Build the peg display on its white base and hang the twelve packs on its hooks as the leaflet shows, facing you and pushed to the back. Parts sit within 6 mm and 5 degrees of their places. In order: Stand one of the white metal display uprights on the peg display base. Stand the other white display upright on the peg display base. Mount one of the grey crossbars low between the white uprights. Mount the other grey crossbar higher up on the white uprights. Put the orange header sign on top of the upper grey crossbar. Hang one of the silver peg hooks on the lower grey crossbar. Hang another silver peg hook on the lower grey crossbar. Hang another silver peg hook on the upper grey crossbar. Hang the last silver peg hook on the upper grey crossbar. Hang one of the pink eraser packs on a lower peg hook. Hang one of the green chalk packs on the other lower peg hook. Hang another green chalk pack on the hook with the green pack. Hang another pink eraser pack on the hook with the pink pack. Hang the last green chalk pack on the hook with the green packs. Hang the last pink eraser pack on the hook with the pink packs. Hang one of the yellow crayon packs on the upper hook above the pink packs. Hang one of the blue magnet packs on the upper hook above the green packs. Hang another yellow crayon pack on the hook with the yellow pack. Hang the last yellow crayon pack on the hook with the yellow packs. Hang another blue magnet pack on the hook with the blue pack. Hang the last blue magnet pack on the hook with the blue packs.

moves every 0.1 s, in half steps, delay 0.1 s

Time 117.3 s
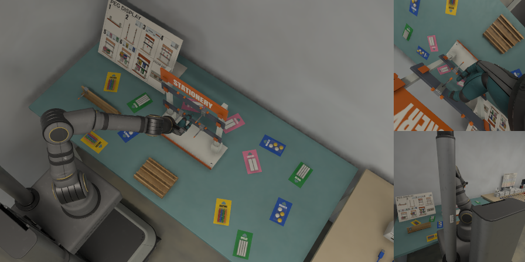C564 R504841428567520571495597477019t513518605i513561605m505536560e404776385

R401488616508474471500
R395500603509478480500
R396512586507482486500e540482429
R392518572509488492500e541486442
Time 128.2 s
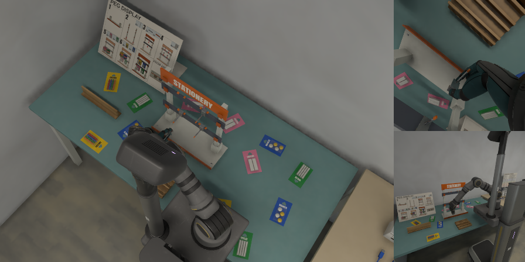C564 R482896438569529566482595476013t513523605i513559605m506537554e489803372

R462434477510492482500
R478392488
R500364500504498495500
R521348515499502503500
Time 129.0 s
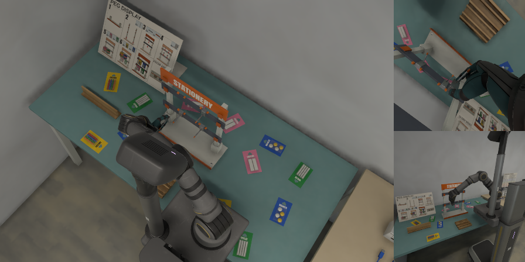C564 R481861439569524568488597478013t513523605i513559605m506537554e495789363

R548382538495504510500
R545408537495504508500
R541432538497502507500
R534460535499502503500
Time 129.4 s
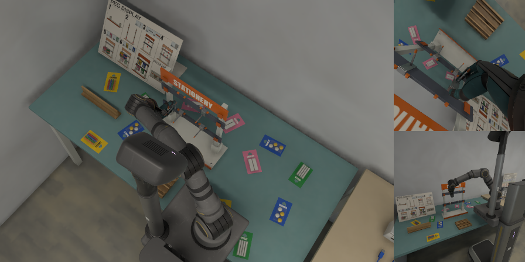C564 R489844445569530566482595475013t513523605i513559605m506537554e503783362

R527480528
R518492517
R510498508
hold
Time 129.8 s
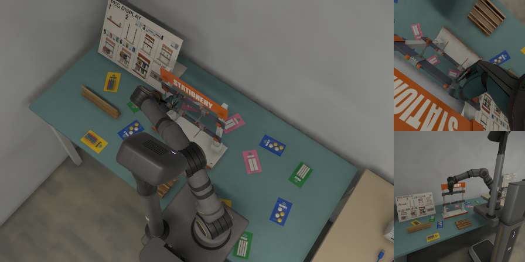C564 R493840449569531565481595475013t513523605i513559605m506537554e505783363

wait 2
R507498507500504500500
R511496514500506500500
R516496521
R516498521
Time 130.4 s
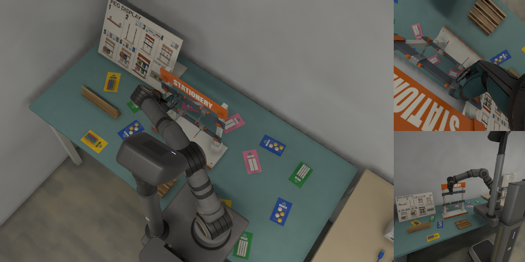C564 R493840449570530565481595476013t513523605i513559605m506537554e504784364

R515500516
hold
R506506506
R503512501
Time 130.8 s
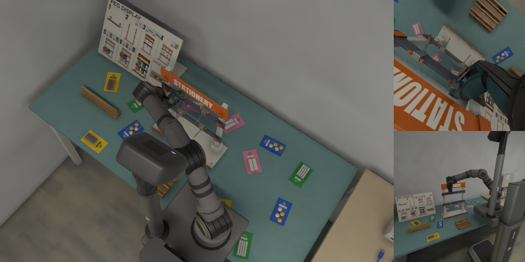C564 R495840453571530563481595476013t513523605i513559605m506537554e504785366

R502520499t499506498i501492498
R501524497
R501522497
R501520497
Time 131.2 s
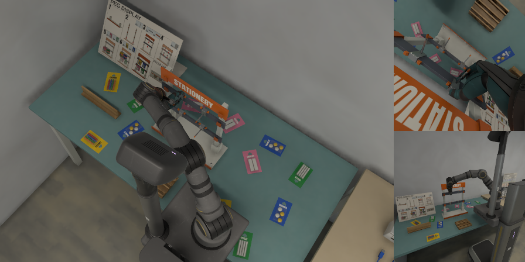C564 R495842453571530563481595476013t513522604i513559605m506537554e504786366

hold
hold
R502500499500500500500
hold
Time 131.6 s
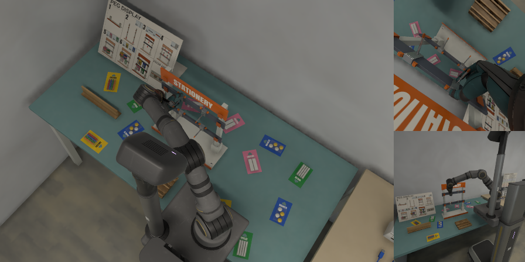C564 R495845452571530563481595476013t512522604i513559605m506537554e504786367

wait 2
R503500501t500504499i500496499
R503502501t500501500i500499500
Rt500499500i500501500
R501500497t500498500i500502500
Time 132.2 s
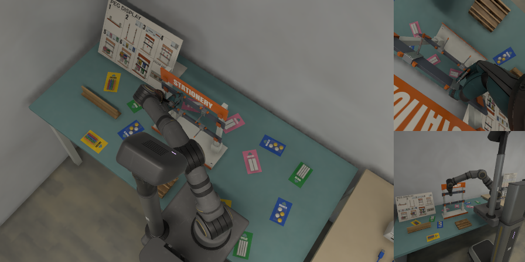C564 R495845452571530563481595476014t512521604i513558605m506537554e504786367

R494498487i500503500
R483494473i500501500
R473490458
R467488448t500499500m500500502
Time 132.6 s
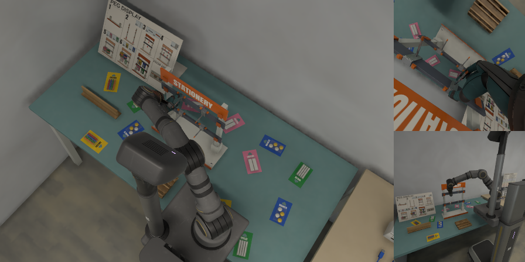C564 R493845450571530563481595476017t512519604i513561605m506537554e504786366

R468490449t500498500m500499504
R473492458i500501500m500499506
R484494475m500500505
Rm500500504
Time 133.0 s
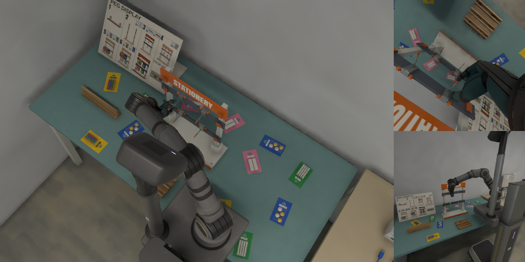C564 R488844443571530563481595476018t512518604i513561605m506536559e503783362

R500498496
hold
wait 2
Rt501499500i500501500m500500501
Rt500493501i501508501m499501510
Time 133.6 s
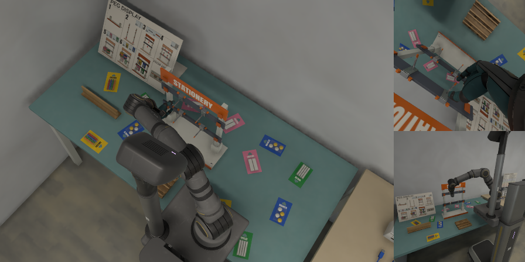C564 R487843442571530563481595476019t512518604i513561605m506536562e503783361

Rt500483501i503515501m499508527
Rt500478500i504523500m499532540
Rt501479498i504518499m500550533
Rt501486498i502512498m501546517
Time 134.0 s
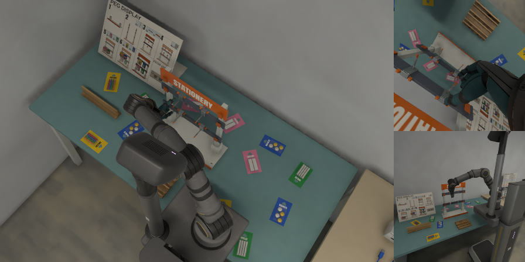C564 R487843442571530563481595476053t512500605i516581606m504551597e503783361

Rt500492498i503505498m501525502
Rm501511499
hold
hold
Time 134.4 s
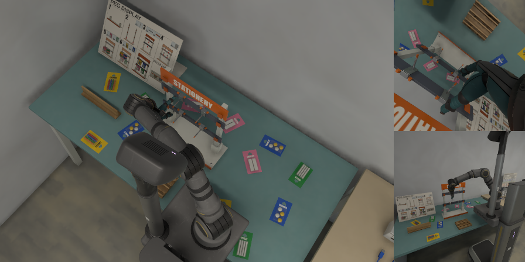C564 R487843442571530563481595476081t513490603i519586605m505588605e503783361

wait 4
R515490493495506508500t500507502i501500500m500498500
R529480486489514516500t500513502i501494500m500492500
R555460467483526530500t500516501i501490500m500488500
R579442449478534540500t500512500i500492499m500488500
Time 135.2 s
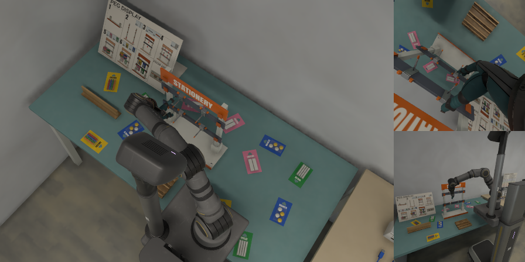C564 R488843441572532562479595475081t513492604i520585606m506589605e504782361

R601426431476542548500t500509499i500492499m500488500
R614418418475548554500t500504500i500497500m500495500
R620416413477552557500t500503500i500495500m500495500
R622414412480556558500t500504500i500499500m500499500
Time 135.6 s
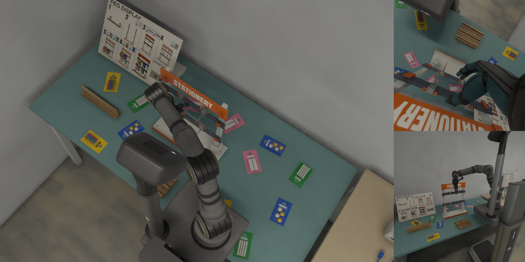C564 R502834431572557541451582471053t513508604i520573605m505573605e515775353

R628414418484560560500t500508500i500498500m500498500
R634414424487564561500t500501500
R643420434489570561500t500498500i500498500m500498500
R651432443492574562500i500499500m500498500
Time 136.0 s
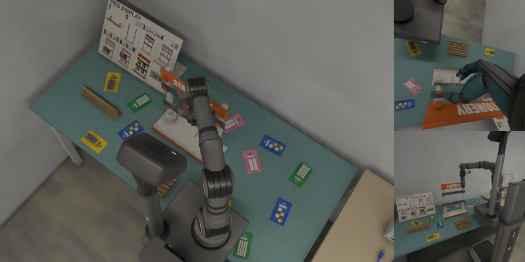C564 R521821417558580514421559484045t513513605i520571605m505572605e525770341

R654458463497580559500
R654488484501584557500
R643532515504586550500t500499500
R627572539505582542500
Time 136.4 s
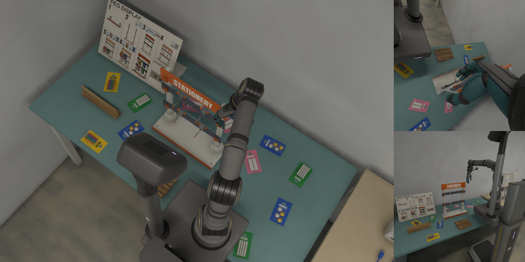C564 R541813410533594495407534515048t513510604i520570605m505570605e530770337

R601606561506572532500e524520575
R575626573505562523500
R550640582505550516500
R531646585505540511500
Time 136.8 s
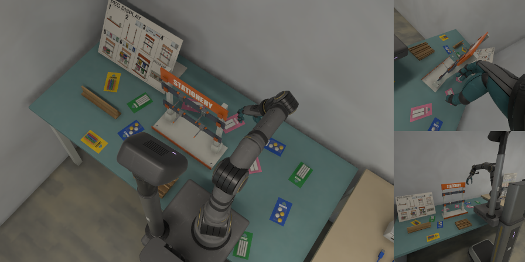C564 R560827417504599488419510558048t513509604i520570605m505570605e534773348

R517650586504534507500
R507650586505528504500
R498650587504524502500
R491650586506520501500
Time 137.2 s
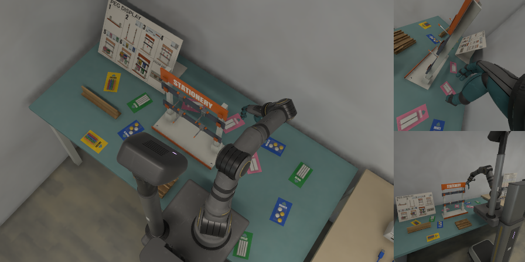C564 R564850430496599490432504574048t513509604i520570605m505570605e537779361

R486650585504518500500e513570584
R481650586504516500500e512578582
R477648586504516500500e510586579
R473646584504514500500e511594573
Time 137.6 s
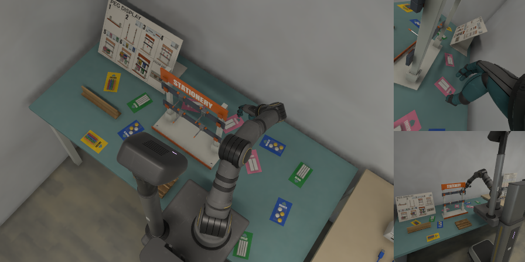C564 R563873444494600493441502581048t513509604i520570605m505570605e540789374

R471638578504512500500
R472624570503510498500
R472604561503508498500
R475586549503506498500
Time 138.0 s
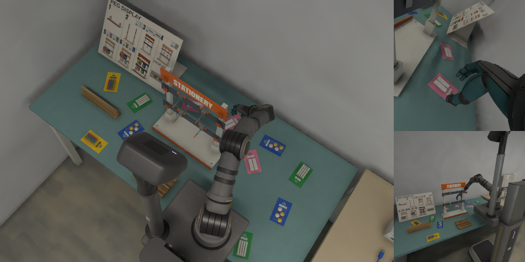C564 R560895457494600495447501585048t513509604i520570605m505570605e542804385

R479564535504506500500
R484544522
R491524513
hold
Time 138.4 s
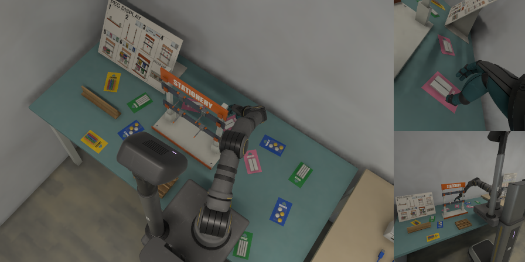C564 R556907463494600496450500587048t513509604i520570605m505570605e543814389

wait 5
R499498498
hold
hold
hold
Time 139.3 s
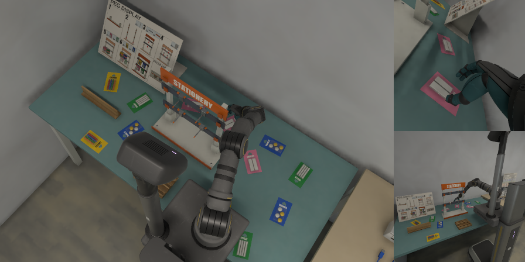C564 R555908464494600497451500587048t513509604i520570605m505570605e543815390

R499512498
R499524498
R499540498
R502546499
R502542499
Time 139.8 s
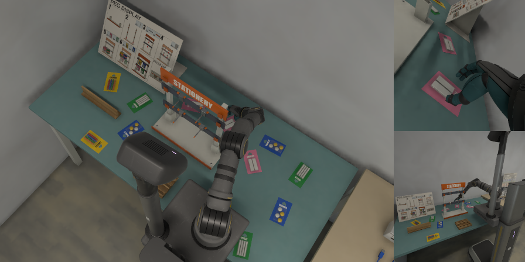C564 R555911464494600497451500587048t513509604i520570605m505570605e543817390

R502536499t500503500i500497500m500497500
R502522499t500505500i500495500m500495500
R502514499i500495500m500495500
Rt500505500i500495500m500495500
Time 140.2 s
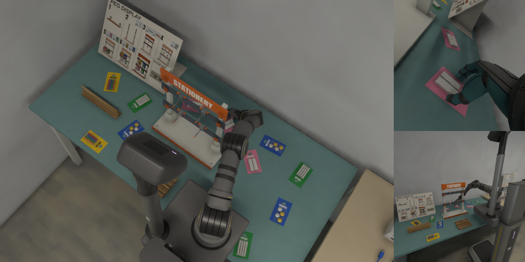C564 R555917464494600497451500587044t513511604i520568605m505567605e544821391

Rt500504500i500495500m500495500
Rt500499500i500497500m500499500
Rt500504499m500499499
Rt501509499i499497499m500497499
Rt501514498i499495499m500495499
R500490500t501512498
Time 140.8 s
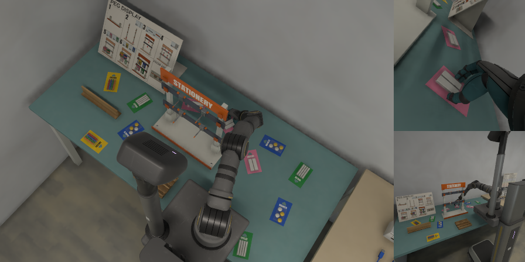C564 R555918464494600497451500587037t513514604i520563606m505564605e545822391

R500474500500502500500t501513498i500493499m500493499
R504454495496510500500e482462495
R512436485488526503500e473444491
R526424467482548505500e466422481
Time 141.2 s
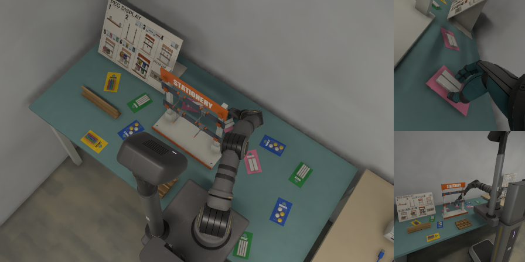C564 R555915464494600497452500588035t513515604i520563605m506563605e544819391

R544416443479572509500e465402468
R562414420482588509500
R574418400490598511500
R580426384499600513500
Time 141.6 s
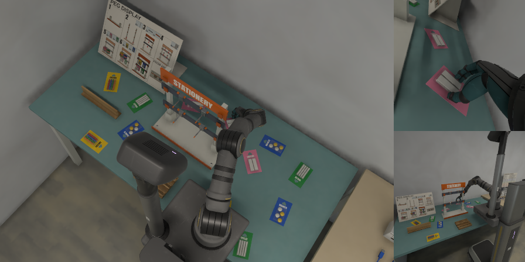C564 R561903457488599490482508598035t513515604i520563605m506563605e539806387

R582434372507602515500
R579446359512600519500e508408412
R570460350516596521500e505424416
R546474357509580511500e491436423
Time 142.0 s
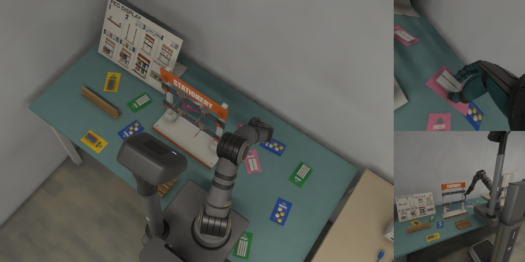C564 R573892439477597502535507593035t513515604i520563605m506563605e539788374

R509480378493552493500
R466476403470520472500
R429464427451492453500
R402452439439474442500
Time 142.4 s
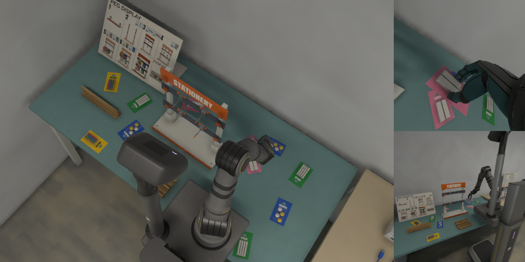C564 R577888419479597510565506575035t513515604i520563605m506563605e536779362

R386442447435462435500
R372438449434454431500
R363440453437450428500
R355442455444446427500
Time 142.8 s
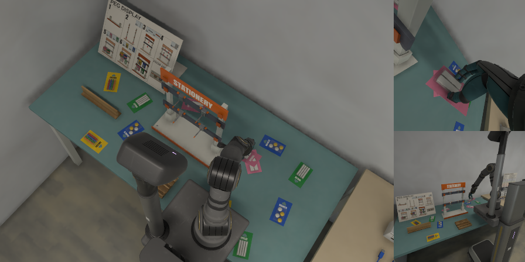C564 R562880408513597478556512582035t513515604i520563605m506563605e529772347

R348446462450442425500
R340452469456438424500
R331462478461434425500
R326474488472430427500
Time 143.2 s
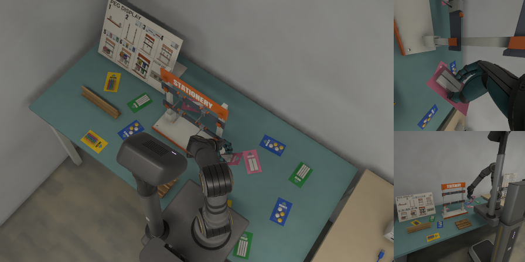C564 R540871401556574463536518591035t513515604i520563605m506563605e522771344

R324488499481426434500
R329506515493422441500
R336524529504420447500
R349542549514418455500
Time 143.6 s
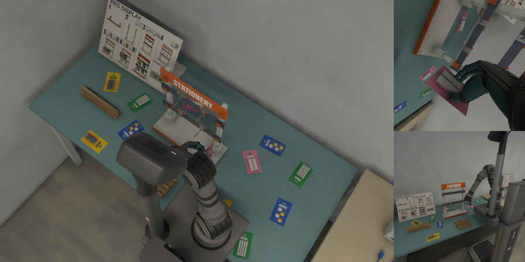C564 R514867401590541485507522597035t513515604i520563605m506563605e509776353

R364560566522416464500
R386574582528416473500
R408586597533414481500
R434588604535416487500e426604533
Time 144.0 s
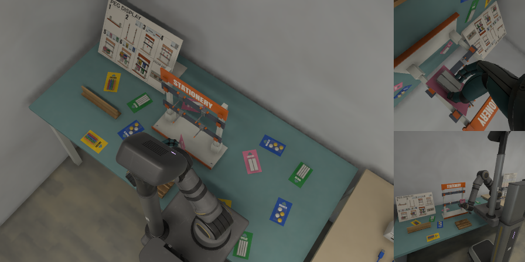C564 R491874411594519529468515594035t513515604i520563605m506563605e492789361

R458586605534420490500
R483574596529430493500
R506556584521440496500
R519538566512456497500
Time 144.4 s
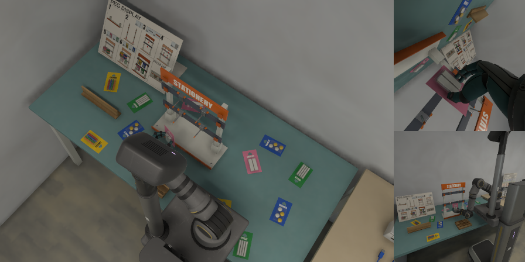C564 R481886428574503567433503574035t513515604i520563605m506563605e482805366

R527522549
R522512531
R516504518
hold
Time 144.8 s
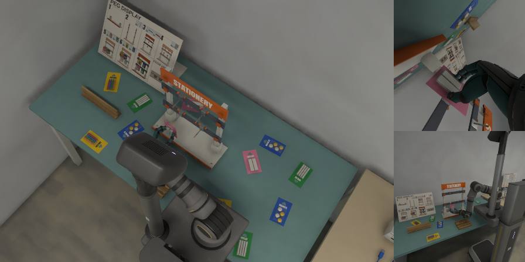C564 R483891437560498580420500560035t513515604i520563605m506563605e481812370

hold
hold
hold
hold
hold
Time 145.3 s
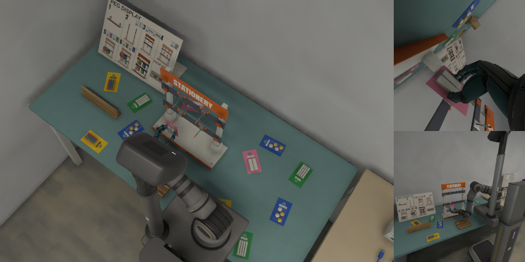C564 R484892439560498580420501560035t513515604i520563605m506563605e481812371

hold
R503500501
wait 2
R510502508504496500500
R515504516506496498500
R523506525505496497500
R525506532503498498500
R528506532
